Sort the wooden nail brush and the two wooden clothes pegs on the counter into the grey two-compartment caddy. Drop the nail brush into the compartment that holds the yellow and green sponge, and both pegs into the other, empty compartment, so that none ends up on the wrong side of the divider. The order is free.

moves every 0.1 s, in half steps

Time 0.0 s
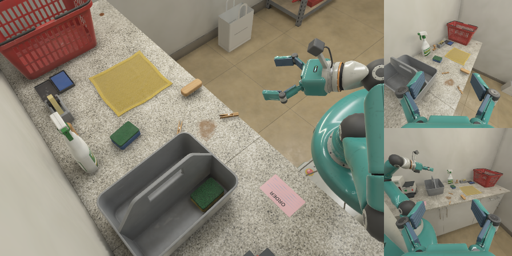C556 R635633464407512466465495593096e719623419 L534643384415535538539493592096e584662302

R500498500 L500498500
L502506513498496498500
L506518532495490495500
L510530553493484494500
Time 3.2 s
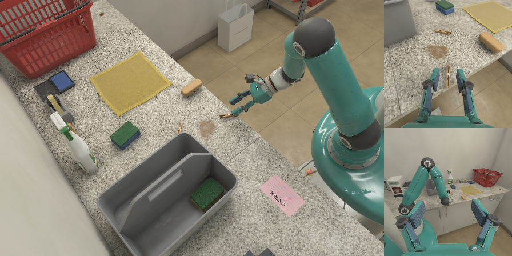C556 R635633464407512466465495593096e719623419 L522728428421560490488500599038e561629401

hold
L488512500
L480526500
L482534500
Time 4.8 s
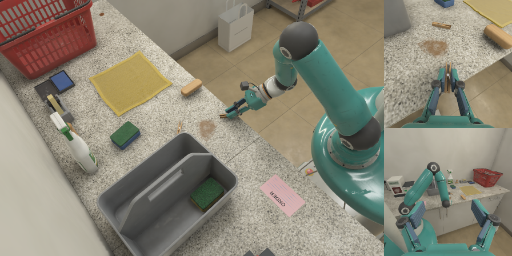C556 R635633464407512466465495593096e719623419 L518737428421560490488500599011e555636407

hold
hold
L500488498
L500476498
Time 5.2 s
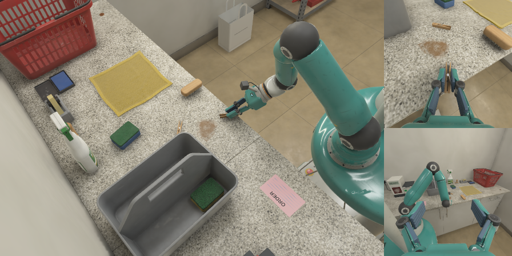C556 R634633464407512466465495593096e719623419 L518736428421560490488500599011e555636406

L500460500
L500450498500498500500
L490438490500496500500
L478430479500492498500
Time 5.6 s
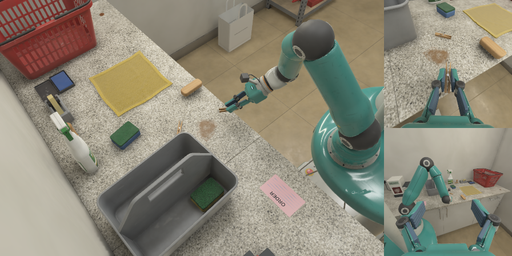C556 R635633464407512466465495593096e719623419 L517726428421560489486500599011e560629398

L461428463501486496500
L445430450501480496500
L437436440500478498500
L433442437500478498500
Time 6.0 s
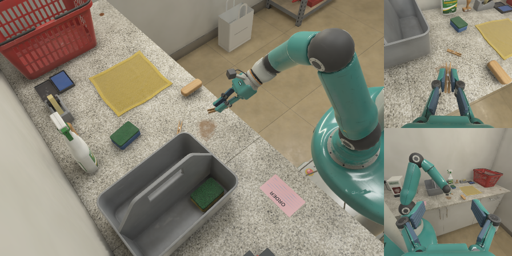C556 R635633464407512466465495593096e719623419 L505710416425563478472500596011e564623382

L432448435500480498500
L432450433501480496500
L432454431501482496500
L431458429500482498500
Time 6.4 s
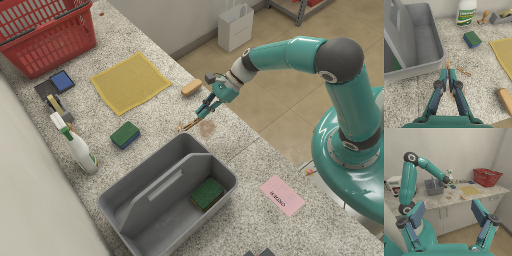C556 R635633464407512466465495593096e719623419 L490701401431565468458500591000e566622373

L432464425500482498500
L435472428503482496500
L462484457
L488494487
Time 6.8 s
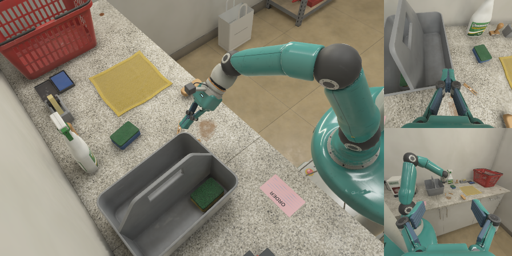C556 R634633464407512466465495593096e719623419 L479696389436567463450500586000e565623370

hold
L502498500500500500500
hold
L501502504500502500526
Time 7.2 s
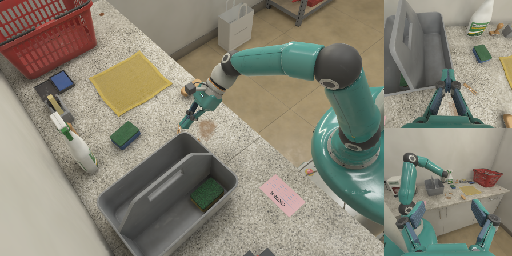C556 R635633464407512466465495593096e719623419 L479696389436567463450500586000e565623370

L508512520499506504500
L515526538498512508500
L521540549498516510500
L522554551498520510500
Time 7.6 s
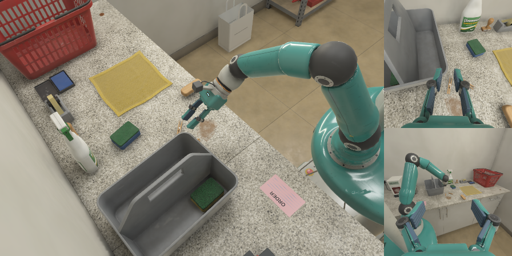C556 R635633464407512466465495593096e719623419 L482703398429563468458499591026e563623373

L516570542498522510500
L509582524496522507500
L498582500497518505500
L489570483497512505500
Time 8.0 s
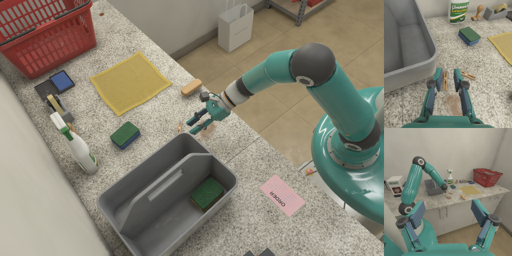C556 R635633464407512466465495593096e719623419 L483720401422558477472499596026e555628378

L488556479497506504500
L493542484
L497520493
hold
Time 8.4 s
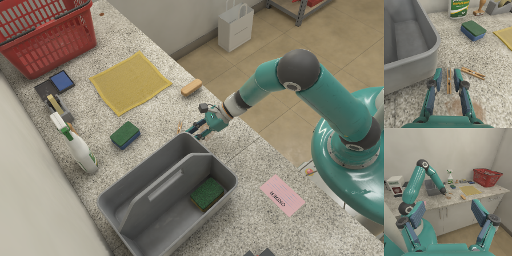C556 R634633464407512466465495593096e719623419 L482728399421557478473500596026e549634379

hold
hold
hold
L498514502500498500500
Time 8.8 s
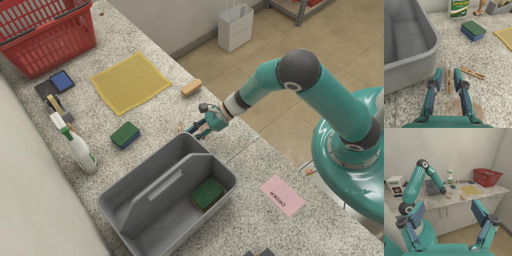C556 R635633464407512466465495593096e719623419 L482728399421557478473500596026e549634379

L497528505
L497534505500498500500
L498528502500498500500
L500520500
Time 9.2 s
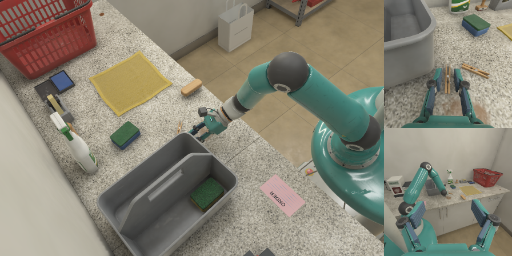C556 R634633464407512466465495593096e719623419 L481735400421557477472500596026e544638383

L500514500
L500508500
hold
hold
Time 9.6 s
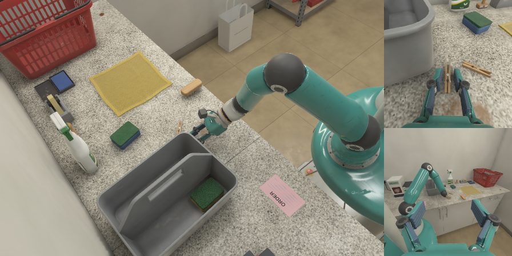C556 R634633464407512466465495593096e719623419 L481737400421557477472500596026e543640383

L500496498500500500474
hold
hold
hold
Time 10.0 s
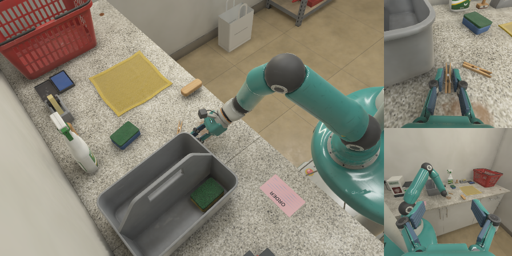C556 R635633464407512466465495593096e719623419 L481737400421557477472500596014e543640383

hold
hold
hold
hold
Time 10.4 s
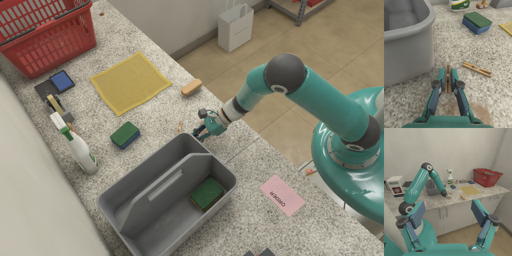C556 R635633464407512466465495593096e719623419 L481737400421557477472500596011e543640383

L500488500
L500476500
L502462500
L500450500
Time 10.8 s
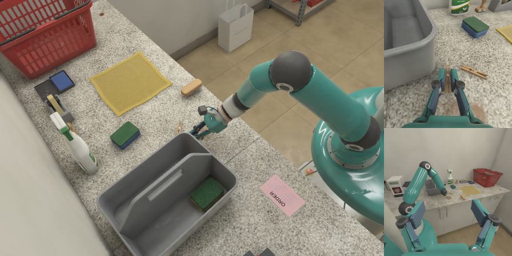C556 R635633464407512466465495593096e719623419 L481731400421557477472500596011e546637382

L492436509500498500500
L482424519502496500500
L470412516504492501500
L460406506506490501500
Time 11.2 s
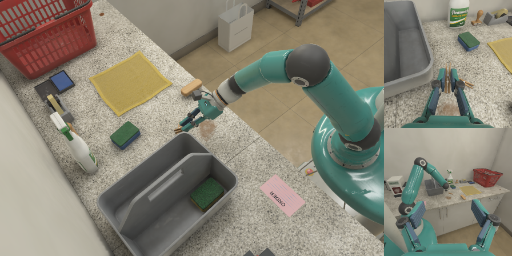C556 R635633464407512466465495593096e719623419 L477717402422557475468498595011e553630379

L455410481506486499500
L454418454505482495500
L457434430504480493500
L463452413502478490500
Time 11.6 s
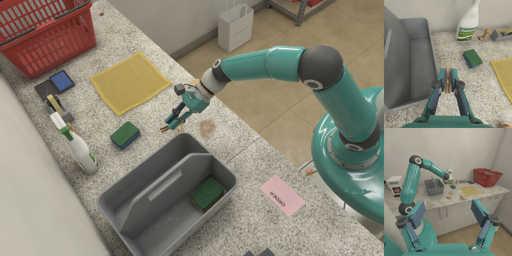C556 R635633464407512466465495593096e719623419 L468700394427561468457496590011e558627374

L467470401502476488500
L472482396502478488500
L476498395502478490500
L480514398502478490500
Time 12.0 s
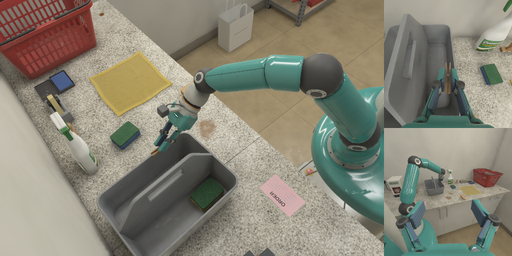C556 R635633464407512466465495593096e719623419 L461697369441568457440499580011e557628369

L487542416502482492500
L492570439501488494500
L496588469500494498500
L500594492
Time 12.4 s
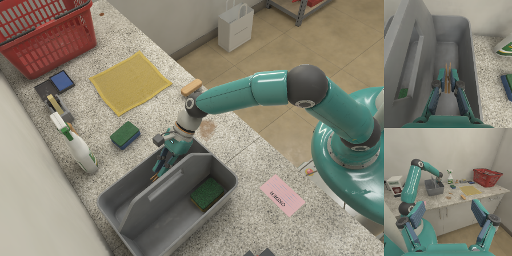C556 R635633464407512466465495593096e719623419 L459713358447571453434500575011e550633367

L502586502
L502572502500500500500
L500556500
L500542500
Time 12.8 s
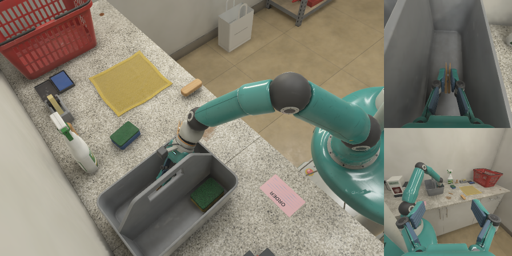C556 R635633464407512466465495593096e719623419 L459728358447571453434500575011e543640368

L502528500
L502518500500500500527
L500508500
L500502500
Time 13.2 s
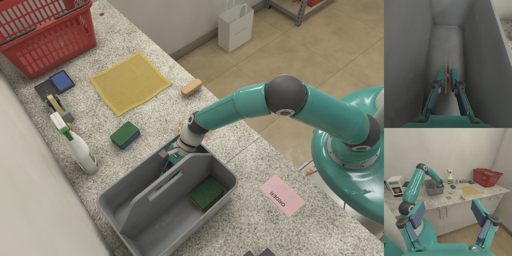C556 R635633464407512466465495593096e719623419 L459732358447571453434500575016e541642368

hold
hold
hold
hold
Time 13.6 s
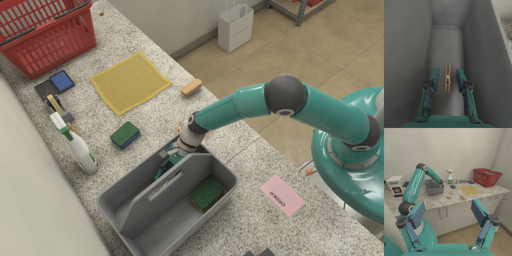C556 R635633464407512466465495593096e719623419 L459732358447571453434500575038e541642368

hold
L500472500
L500446500
L500422500
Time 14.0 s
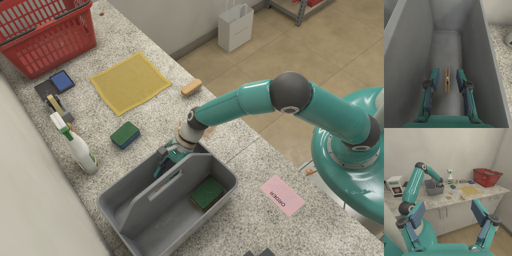C556 R635633464407512466465495593096e719623419 L459724358447571453434500575038e543640368

L502412500
L499400504
L499398514500498500500
L501416547498492502500
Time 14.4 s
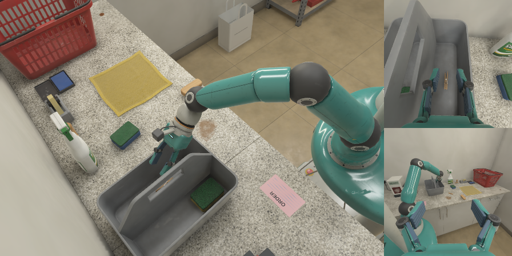C556 R635633464407512466465495593096e719623419 L459706360447571453434500575038e551632367

L502444580496484501500
L502474600493482503500
L505494607493480503500
L511510606491480504500
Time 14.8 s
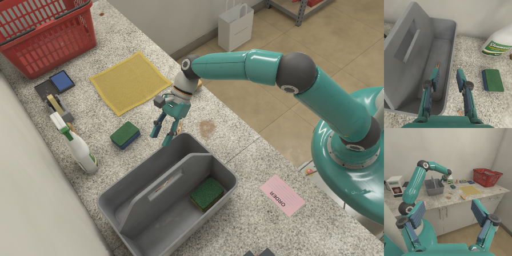C556 R634633464407512466465495594096e719623419 L460699382453567443424502565038e547635379

L517522606491480506500
L520536600493482507500
L522546594493482507500
L526556585491482506500
